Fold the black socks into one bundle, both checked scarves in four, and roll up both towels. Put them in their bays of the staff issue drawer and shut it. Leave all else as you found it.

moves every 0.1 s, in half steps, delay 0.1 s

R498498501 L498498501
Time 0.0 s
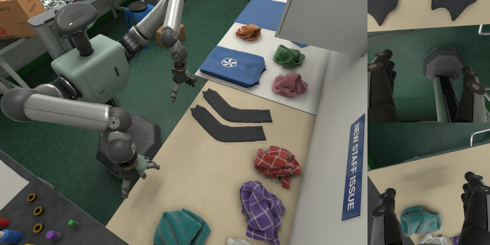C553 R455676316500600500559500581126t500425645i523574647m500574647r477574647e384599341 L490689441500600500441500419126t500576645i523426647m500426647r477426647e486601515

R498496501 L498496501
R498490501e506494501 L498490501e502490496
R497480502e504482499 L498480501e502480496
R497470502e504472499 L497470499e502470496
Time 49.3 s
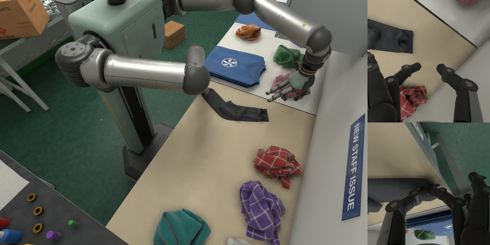C553 R519698449526594522441498581000t500488643i523578645m500505643r477578645e504600365 L615666403500600500600500498029t500524645i523400632m500477647r477398629e553579446

R498492496
R502482495
R506474490t500518492m500477487r500499501
R506472490t500512495i500499501m500485493r500498501
R503472489t500508497m500491496
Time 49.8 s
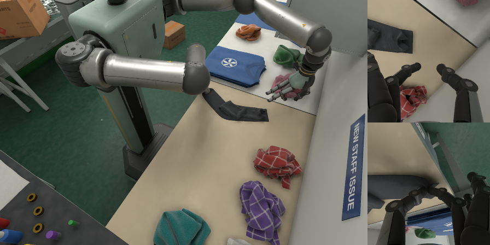C553 R520695448526594522441497581000t500488643i523577645m500505643r477578645e504598364 L615666404500600500600500498029t500524645i523400632m500477647r477398629e553579446

R504472491
R504472491m500490496
R504474491i500501500r500501500
R506472490
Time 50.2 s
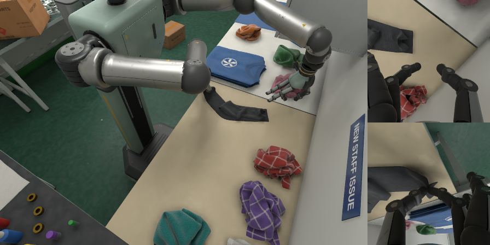C553 R522689446526594522441497581000t500488644i523576646m500505644r477576646e504594361 L615665403500600500600500498029t500524645i523400632m500477647r477398629e553579446

R504476491
R502484495t500509497
hold
hold
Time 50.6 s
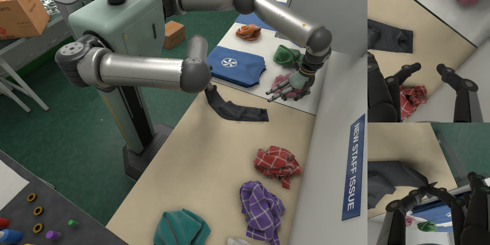C553 R523685444526594522441497581000t500488644i523578645m500505644r477577645e504591359 L615666403500600500600500498029t500524645i523400632m500477647r477398629e553579446

Rt500509496m500489495
Rt500510496
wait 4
R507484487502496499500
R516470476503492501500m500488495
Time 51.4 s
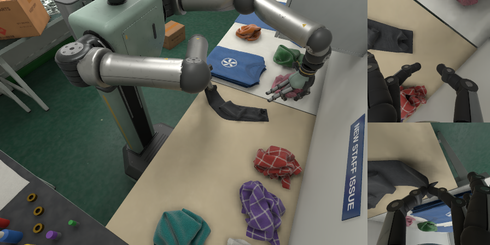C553 R523684444526594522441497581000t500489644i523578645m500506644r477577645e504591359 L615666403500600500600500498029t500524645i523400632m500477647r477398629e553579446

R523466470501490502500e490476460
R522470473501490502500e490474469
R523472474503490501500 Le497500495
R522474473503490501500
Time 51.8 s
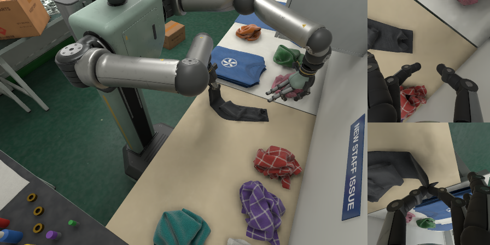C553 R528678438523594525435495576000t500489644i523578645m500506644r477577645e502586352 L615666403500600500600500498029t500524645i523400632m500477647r477398629e553579446

R522478473501490502500
R522484473501490502500
R526484473500490500500
R524488474501490502500
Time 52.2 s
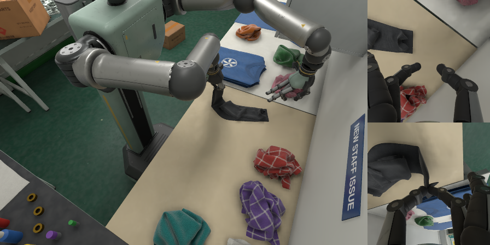C553 R534674433520594528430493571000t500489644i523578645m500506644r477577645e500583345 L615665403500600500600500498029t500524645i523400632m500477647r477398629e553578447

R524492474503492501500
R524494474503490501500
R526498473503490501500
R527502474503490501500
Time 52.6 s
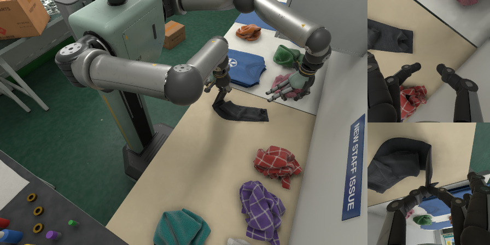C553 R540672427517593531425492565000t500489644i523578645m500506644r477577645e498582340 L615666403500600500600500498029t500524645i523400632m500477647r477398629e553578447

R528506472503490501500
R530508471503490501500
R531512473503490501500
R529512473503490501500
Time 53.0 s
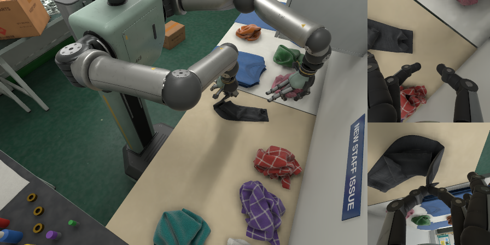C553 R547674422513593535420489559000t500489644i523578645m500506644r477577645e496584337 L615666403500600500600500498029t500524645i523400632m500477647r477398629e553578447

R529514473504490503500
R529516473504490503500
R527516479503490501500
R526516480503490501500
